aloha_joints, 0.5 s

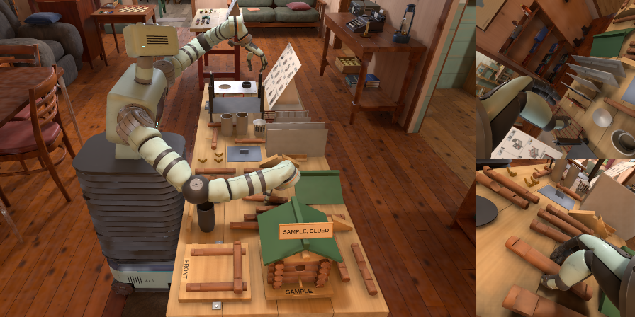R joints 60 51 -30 68 134 -116 -19, 552 -276 21, -28 -7 -96, 12 99 -11, 33, tips 12 17 104, 18 63 106, 3 62 106. L joints 97 81 -45 110 121 -103 71, 531 229 330, 0 0 -100, -96 26 0, 33, tips 13 -17 105, 18 -62 105, 4 -62 105. Torso joints 150. Base. Camera 446 -1180 836, 0 82 -58, 100 0 0
[1.701, 1.421, -0.786, 1.916, 2.105, -1.796, 1.241, 0.41, 0.013, -0.017, 0.105, 0.018, -0.062, 0.105, 0.004, -0.062, 0.105, 1.047, 0.896, -0.528, 1.184, 2.342, -2.018, -0.332, 0.41, 0.012, 0.017, 0.104, 0.018, 0.063, 0.106, 0.003, 0.062, 0.106, 0.150, 0.000, 0.000, 0.000]

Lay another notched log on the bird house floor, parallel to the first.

[1.701, 1.420, -0.786, 1.916, 2.105, -1.796, 1.241, 0.42, 0.012, -0.016, 0.104, 0.018, -0.062, 0.105, 0.004, -0.063, 0.105, 1.043, 0.892, -0.527, 1.178, 2.332, -2.013, -0.342, 0.29, 0.012, 0.021, 0.105, 0.018, 0.057, 0.106, 0.003, 0.056, 0.106, 0.150, 0.000, 0.000, 0.000]
